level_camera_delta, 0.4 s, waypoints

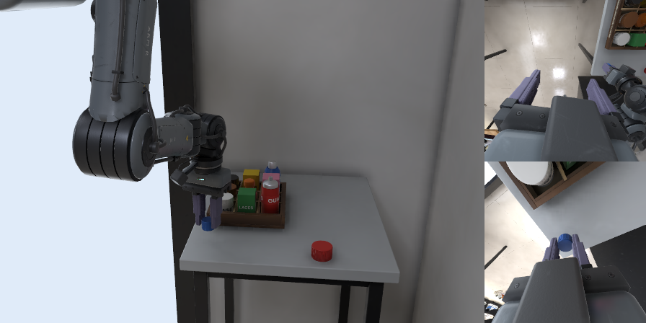R -77 497 949, 0 100 0, 91 0 -42, 28. L -270 267 1038, 0 100 0, 96 0 -28, 94. Base. Camera 555, 0 35 94, 100 0 0

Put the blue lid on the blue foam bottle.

R579433615501500500496 L500500500 B500500500
